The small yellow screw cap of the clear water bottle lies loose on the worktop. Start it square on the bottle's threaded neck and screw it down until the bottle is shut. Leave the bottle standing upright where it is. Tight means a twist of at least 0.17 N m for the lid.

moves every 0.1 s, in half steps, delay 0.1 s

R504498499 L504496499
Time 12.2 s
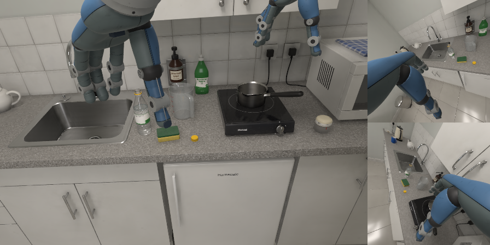C534 R574559438501600500431500572154t526483696i537667699m507668700r478668694e652421352 L467556356500600500569500427154t527517696i537333698m507332700r478331694e491454226

hold
Ri501500500m501500500r500484502
Ri503500500m502500500r500434490
Ri504500500m503500500r502407454
Rm503500500r504421417
Rr504464427
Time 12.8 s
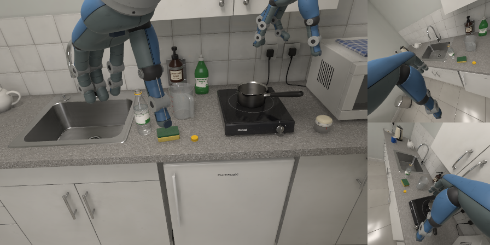C534 R574559438501600500431500572154t526483696i541667699m510668700r481565629e652421352 L467556356500600500569500427154t527517696i537333698m507332700r478331694e491454226

hold
Rr500500489
hold
Le507490517
Le526470526
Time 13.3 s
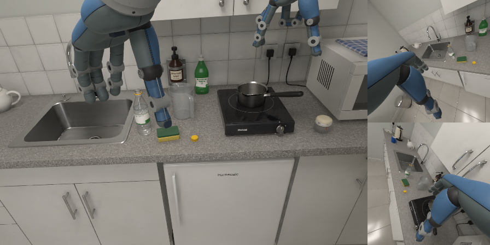C534 R574559438501600500431500572154t526482696i541667699m511668700r481564607e652421352 L467556356500600500569500427154t527517696i537333698m507332700r478331694e491454226

Le543454533
Le551448538
Le553448541
L504496499e554450545
Le555452547
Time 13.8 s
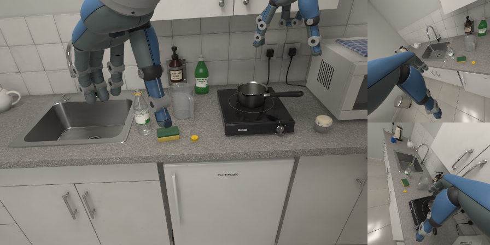C534 R574558438501600500431500572154t526482696i541667699m511668700r481564607e652421352 L468556356501600500568500427154t527517696i537333698m507332700r478331694e503442231

Le555456550
Le556460551
Le554464552
Le553468551
L504494499e548472551
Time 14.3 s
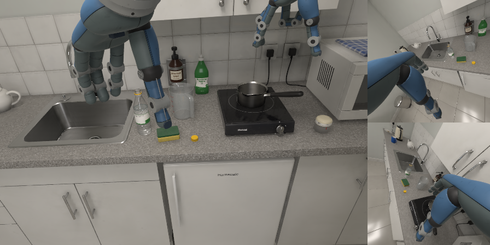C534 R574559439501600500431500572154t526482696i541667699m511668700r481564607e652421352 L467556356501600500569500427154t527517696i537333698m507332700r478331694e516433240

R503498500t500503501i501493501m500497500 L503496500t500497501i500503501m500503500r500503500e544478552
R494508502t500511502i501485501m500488500 L496508515506496498500t500489502i500511501m500512500r500512500e528488556
R479520505500502500500t500512502i500486501m500488500 L489524532514492495500t500489501i500511501m500512500r500512500e508502567
R460538509500504500500t500511501i500488500m500488500 L479546557522488489500t500489500i500511500m500512500r500512500e500512598
R443554513500506500500t500510500i500489500m500488500 L471560574528484488500t500490500i500511500m500512500r500512500e516516638
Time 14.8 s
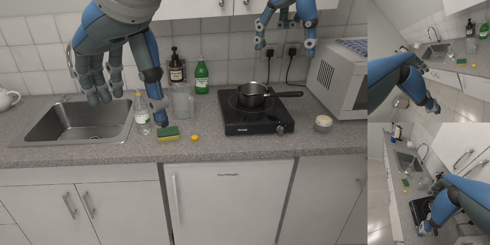C534 R571562439501600500432501573132t527495699i542650700m511655700r481564607e647423355 L466560362504600507571502430134t527505698i537346700m507345699r478345694e522430252

R435564516501508502500t500509500i500489500m500488500 L468570586534482486500i500506500m500503500r500506500e534524677
R434566517501508502500t500509499i500489500m500488500 L470572590536480485500t500491501i500504500m500502500r500506500e541540694
R435566516502508503500t500509500i500489500m500488500 L470568590537480486500t500498500m500503500e534558694
R436564513502506503500t500510500i500489500m500488500 L473568587537480486500t500497500i500504500m500505500r500503500e513576674
R434566514502506503500t500511500i500489500m500488500 L472570588538478488500m500505500r500502500e493590657
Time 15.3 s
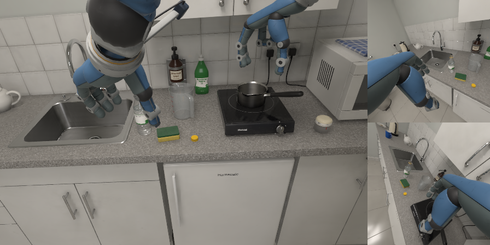C534 R553579444501600499437501577094t527512698i542630700m511633700r481564607e629432363 L458578386516592537582509443115t527495698i537355700m507354700r478354694e526439286

R432566514502506503500t500510500i500488500m500488500 L472574588537478486500t500488500i500506500e475602635
R430566515502508503500t500509500i500488500m500488500 L470576590537478486500t499500500i500501500
R430566515504508502500t500510500i500488500m500488500 L470580590537480486500t500494500i500504500m500503500
R432566514504508502500t500510500i500494500m500488500 L470578590537478486500t500505500i500498500m500501500
R432566514504508502500t500510500i500495500m500495500 L472578588536478485500m500499500
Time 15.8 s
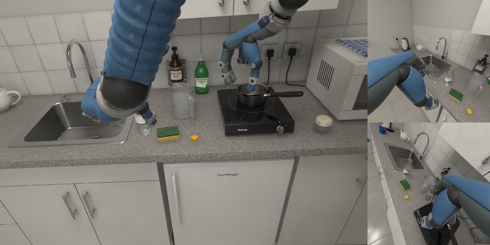C534 R539594448501600499441501581063t527526698i542614700m511616700r481564607e609445367 L451594407519577561590512457105t527490699i537359700m507358700r478355694e517461309

R432566514503508505500t500511500m500496500 L475578589536478485500m500499500
R435564516503506505500t500501500i500497500 L475576586536480485500m500499500e452642563
R452548512t501510498i499493499m500492498r500501497 L483558566529484489500e467618550
R471528508504502502500t500501500i500499500m500499500r500501500 L492534540518488495500e480582534
R488510504t500513498i500496499m500496499r500500498 L497514520510490498500e489552520
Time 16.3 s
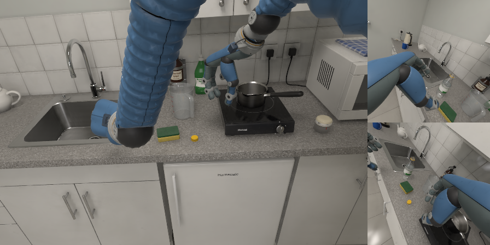C534 R525608451501600500444501583045t527538697i541608699m511608699r481565605e594460367 L445608425518559579595510471111t527494699i537357700m507356700r478355694e507485319

R494504499502504503500t499500501i501504500m501504501r500500501 L502506513506492498500e492542516
R494508499 L500510514506494498500e490544514
R491510504m500503501e476534512 L498514518506496498500e488548514
R487512506r500500501e479532512 L495514518506496498500e486548512
R489512505e480532514 L497516517507496495500e487546509
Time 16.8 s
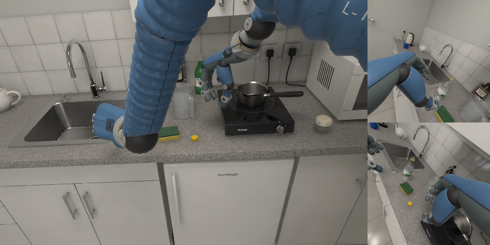C534 R522610451500600500446500584048t526538698i542612699m511612700r481565606e591463367 L444611429516555582596509475111t527494699i537357700m507356700r478355694e506491322

R491510501e482530513 L498510514508496497500
R491506501501502502500e483528514 L498508514506496498500
R491506501e483530514 L500508514506496498500
R488512504e482534520 L498512521508496497500
R482520505500504500500e480540524 L497522527511494495500
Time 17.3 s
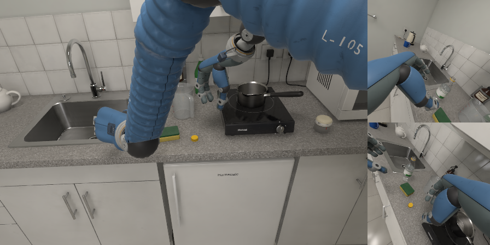C534 R519613452500600500446500584048t526538698i542612699m511612700r481565607e589466367 L443614434515549586597508479111t527494699i537357700m507356700r478355694e505497323

R479522508e480542527 L493526532514494495500
R476522507503504500500e480542527 L494526533514492495500
R476524507 L493526532511492495500
R473526507502504503500 L498530538513490494500
R458542510501506502500e474570540 L501546558519488492500
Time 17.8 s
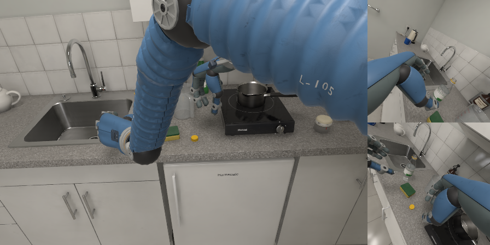C534 R513619454500600501448500585048t526538698i542612699m511612700r481565607e586472370 L441620441513540591599505484111t527494699i537357700m507356699r478355694e502510325

R445556512501508502500e469586544 L505564573525486490500
R437570515501506502500e467602550 L506564571523486491500
R442576514502506503500e467606543 L505546553517488493500
R460580509502506503500e469604536 L506518525
R481576501503506505500e472596527
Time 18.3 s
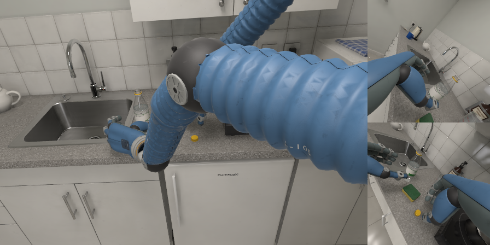C534 R499637457502600500453501588048t526538698i542612699m511612700r481565607e580490378 L440632456508526596600500491111t527494699i537357700m507356699r478355694e504535329

R498564497503506505500e479580519
R503546498
L504498499500500500500
R502508499
hold
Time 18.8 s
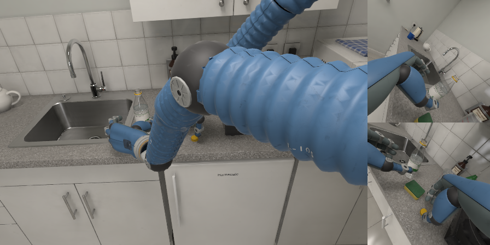C534 R499645458499600501455499589048t526538698i542612699m511612700r481565607e577499378 L441632455508526596600500492111t527494699i537357700m507356699r478355694e505535329

hold
hold
hold
hold
R505496497 L504494499
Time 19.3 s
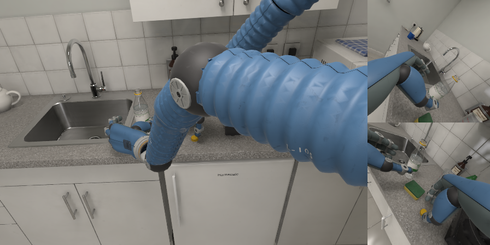C534 R499645457499600501455498589048t526538698i542612699m511612700r481565607e576499377 L441632455508526596600500492111t527494699i537357700m507356699r478355694e505535329

R505494494 L506492498
hold
L506492498
hold
hold
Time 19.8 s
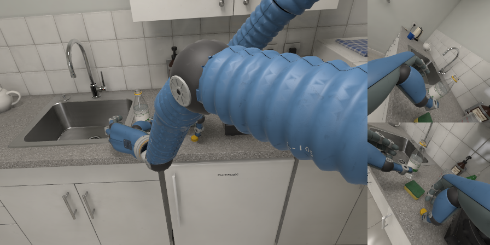C534 R499644457499600502455498589048t526538698i542612699m511612700r481565607e576499376 L441631455508526596600500492111t527494699i537357700m507356699r478355694e505534329

hold
R505514494e506526537 L507496520t500497500i500504500m500505500r500505500
R505530489e504538537 L510494542
R505540489e500548534 L516494567i500504500m500505500r500505500
R505538494e500548532 L516494575t500498500i500504500m500504500r500504500
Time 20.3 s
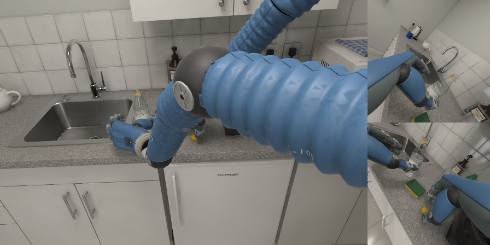C534 R499650456500600501455499589048t526538698i542612699m511612700r481565607e576502378 L442631464509526596600500491104t527491699i537361700m507361700r478361694e507539331

R505530497e503542532 L517494569t500498500i500504500
R505526497e502542530 L515492556t500498500
R504516495e505534531 L512492531t500498500
L508492511t500497500
Lt500502500
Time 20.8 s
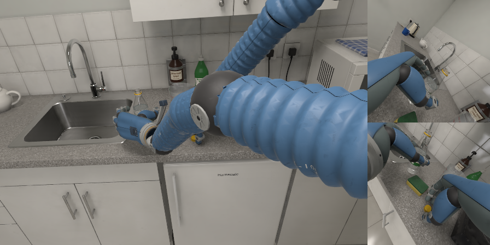C534 R499654456499600501455499589048t526538698i542612699m511612700r481565607e575505379 L444631474508526596600500492098t527488698i537364700m507364700r478363694e512548333

Lt500495500i500504500m500503500
Rt501500500 Lt500498500i501500500m500501500
Rt501505500i500497501m500495500 Lt500495500i500502500m500501500r500506500
Rt501506500i500496500 Li500505500m500505500r500505500
R505502497i500495500m500494500 Lt499497500i500505500r500505500
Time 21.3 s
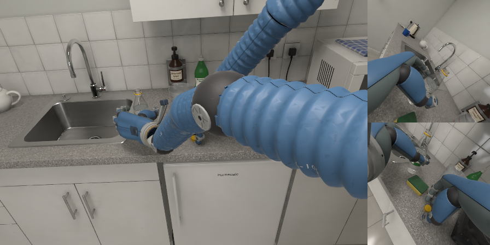C534 R499654456500600501455499589044t526539698i542609700m511608700r481565607e576505380 L444631474508526596600500492092t527484699i537367700m507366700r478367694e512548333

Rt501506500i500494500m500494500 Lt499497500i500505500m500505500r500505500
Rt501506500i500495500m500494500 Lt500497500i500505500m500505500r500505500
Rt500507500i500494500m500494500 Lt500497500i500505500m500505500r500505500
Rt500508499i500494500m500494500 Lt500497500i500505500m500505500r500505500
Rt501509499i500494500m500494500 Lt500496500i500505500m500505500r500505500
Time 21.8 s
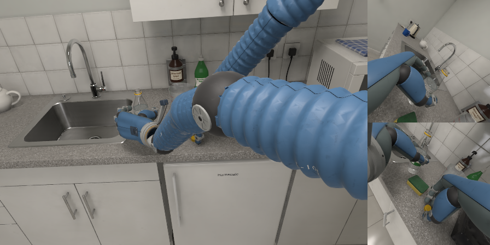C534 R499654456500600501455499589030t526544699i542601700m511599700r481565607e576505380 L444631474508526596600500492079t526480698i537376700m507375700r478374694e512548333

Rt501508499i500494500m500494500 Lt500496500i500505500m500505500r500505500
Rt501502500i500494500m500499500 Lt500495500i500506500m500505500r500505500
Ri500494500m500500499 Lt500495500i500506500m500505500r500505500
Ri500494500 Lt500495500i500506500m500505500r500505500
Rt500505499i499499499m500498499 Lt500495500i500506500m500505500r500505500
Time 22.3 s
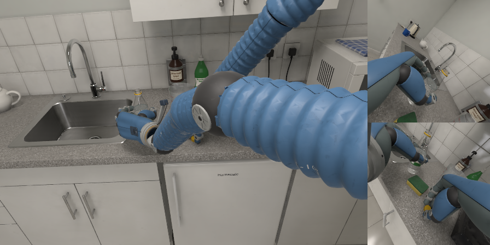C534 R499654456499600501455499589023t526546699i542592700m511597700r481565607e576505380 L444631474508526596600500492064t527473699i537384700m507383700r478382694e512548333

Rt501509498i499498499m500496499r500500499 Lt500494500i500501500m500505500r500505500
Rt501512497i499497498m500495498r500500495 Lt500494500i500499500m500505500r500505500
Rt501514497i499495499m500494498 Lt500497499i500503499m500500499r500506500
Rr500500495 Lt500495499i500507499m500502499
Rr500500495 Lt500491498i500509498
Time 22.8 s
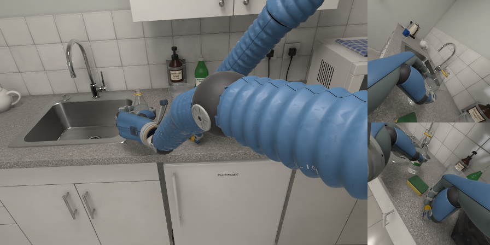C534 R499654456499600501455499589020t526548698i542592700m511596700r481565602e575505380 L444631474508526596600500492059t527470698i537387700m507385699r478390694e512548333

R505502497i499495498 Li500507499m500503499
R505496497r500501496 Lt501489498i500507499m500504499
R505486497r500501496e513506535
R505466497e521488544
R505444497r500501496e533468557 Lt500490499
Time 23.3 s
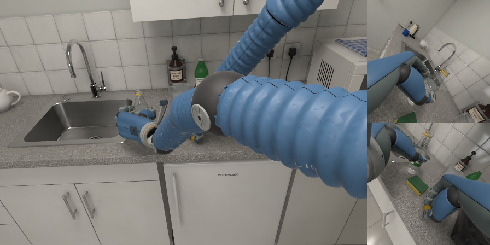C534 R499652456499600501456498590020t527549698i542592700m511596700r481566595e576503380 L444631474508526596600500492057t527469698i537387700m507386699r478390694e512548333

R503418498500492500500e551448576
R501404494498482501500t500511497r500502497e571436601
R498400497497470500500e584438612
R497404495497462500500e586448611
R497410495497458500500e586460605
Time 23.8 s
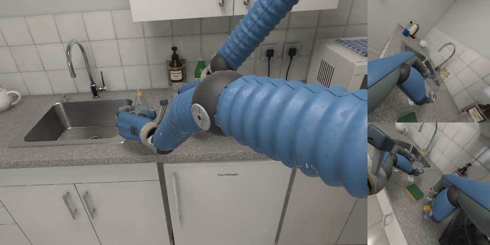C534 R499632456499600503442497582020t526549698i542592700m511596700r481568591e588486391 L444631474508526596600500492057t527470698i537387700m507386699r478390694e512548333

R497414495496458501500r500501499e588472604
R497414495496458501500e596486616
R497414495497458502500e609504631
R497412495497456502500e620524643
R496410498497456502500e622546642
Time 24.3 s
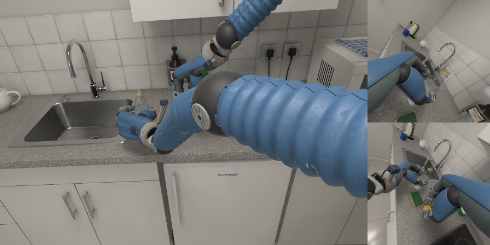C534 R497613456499600503419498558020t526549698i542592700m511596700r481569590e607476409 L444631474508526596600500492057t527470698i537387700m507386699r478390694e512548333

R496410498497458502500e613564633
R496410498497458502500e599578616
R496410498497458502500
R495410496494456502500
R493414497494458502500
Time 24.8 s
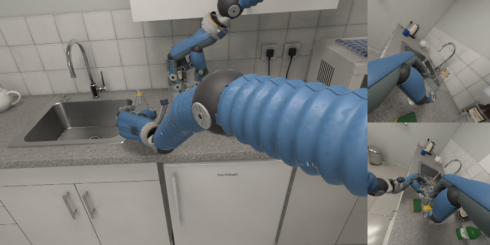C534 R495592456499600502403499525020t526549698i542592700m511596700r481569590e629485430 L444631474508526596600500492057t527470698i537387700m507386699r478390694e512548333

R486418498495458503500
R472434498497458502500
R455452495497458502500
R442476494497464502500
R435496494498468501500
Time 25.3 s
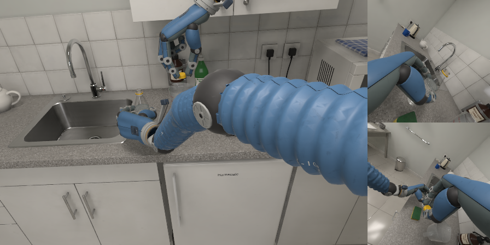C534 R488580456499600500400499496020t526549698i542592700m511596700r481569590e626499434 L444631474507526596600500492057t527470698i537387700m507386699r478390694e512548333

R435504494498474501500
R444506490500478503500
R454506491501482502500
R473504490502488503500
R489500491
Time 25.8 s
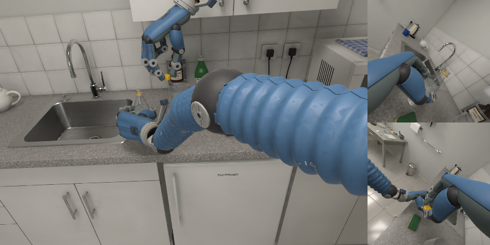C534 R475582456499600498403499478020t526549698i542592700m511596700r481569590e605513423 L444631474508526596600500492057t527470698i537387700m507386699r478391694e512547333

L504494495
hold
L505494497
hold
hold
